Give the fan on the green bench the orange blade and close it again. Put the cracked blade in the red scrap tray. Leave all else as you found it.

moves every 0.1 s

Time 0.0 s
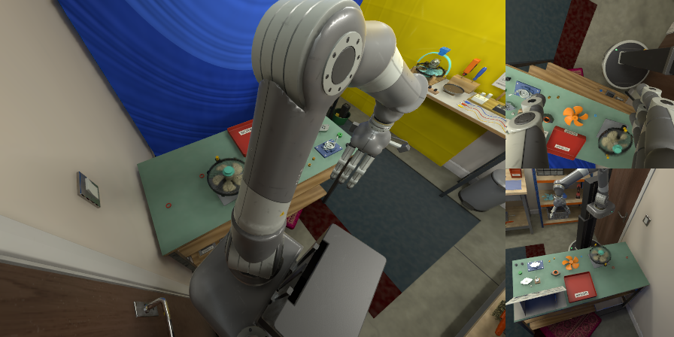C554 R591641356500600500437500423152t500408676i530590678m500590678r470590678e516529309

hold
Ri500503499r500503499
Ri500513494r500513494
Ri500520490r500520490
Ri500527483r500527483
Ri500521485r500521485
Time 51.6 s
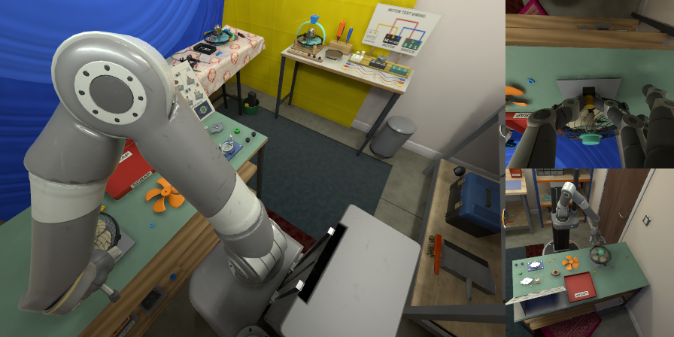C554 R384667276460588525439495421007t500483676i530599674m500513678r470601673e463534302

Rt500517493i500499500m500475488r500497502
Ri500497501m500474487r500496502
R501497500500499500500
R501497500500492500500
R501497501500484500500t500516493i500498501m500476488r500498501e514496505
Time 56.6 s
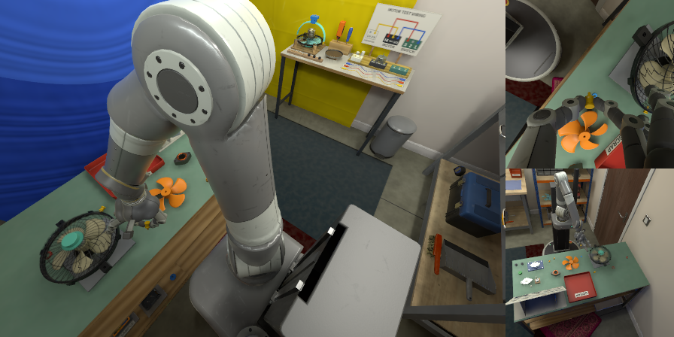C554 R410664310479597493402479501009t500482676i530602673m500514678r470602673e490525297

R506511522490515498500
R502513522490516498500
R498515521490515498500
R486517520490514498500t500505498m500491496
R474519517491513499500t500506498i500497502m500490496r500497502
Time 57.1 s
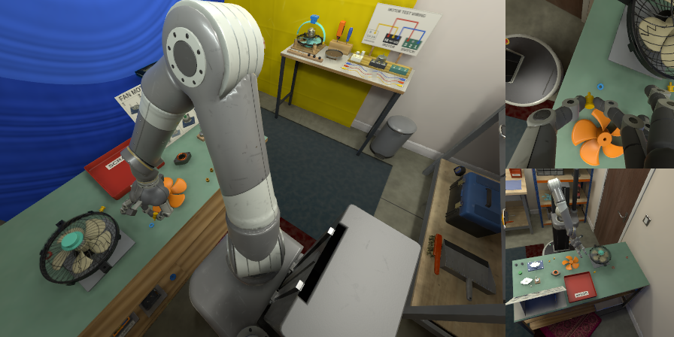C554 R409672322478595480407486533009t500482676i530602673m500514678r470602673e487532318

R461520509494509499500t500507497i500495502m500488495r500495502
R453518502t500508497i500495503m500487495r500495503
R450515497t500509497i500496502m500486494r500496502
R453513496m500485494
R466513497i500498501r500498501
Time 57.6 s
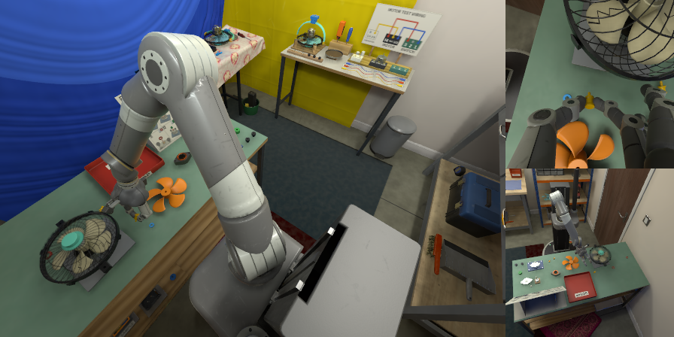C554 R385682324478595476409490541008t500483676i530596676m500514678r470596676e468545331

R482514498
R494509499
Rt500508497i500499500m500487494r500499500
Rt500505498m500491496
Rt500503499i500502499m500493498r500502499
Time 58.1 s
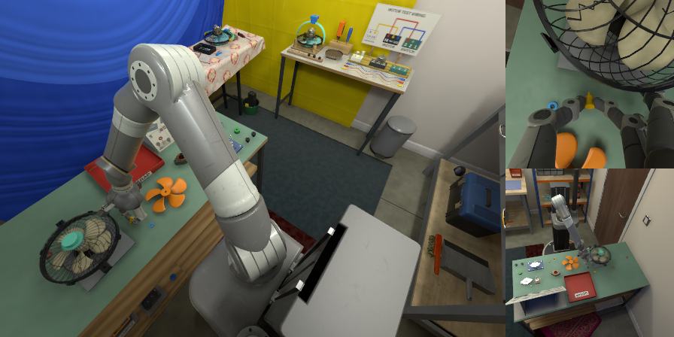C554 R380686323478595476409489541008t500483676i530594676m500514678r470594676e463548332

Ri500505498r500505498
R500502500i500506497m500492497r500506497
R500505500i500505498r500505498
R500507500
R500506500
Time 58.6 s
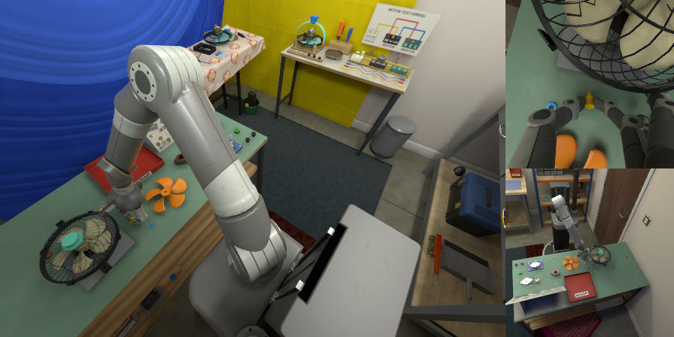C554 R380688323477595476409488540009t500482676i530601673m500514678r470601673e462549333

R500504500i500501499r500501499
hold
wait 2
Rt500503499m500496498
Rt500501500m500499500
Rt500499500m500501500
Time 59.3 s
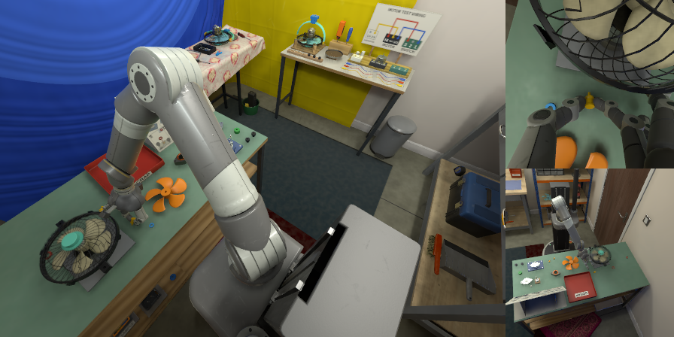C554 R380689323477595477409488540010t500482676i530602672m500515678r470602673e461550333

Rt500497500m500502500
Rt500496500m500503500
Rt500493500i500504498m500507500r500504498
Rt500493500i500512492m500508500r500513492
Rt500494500i500517489r500515490
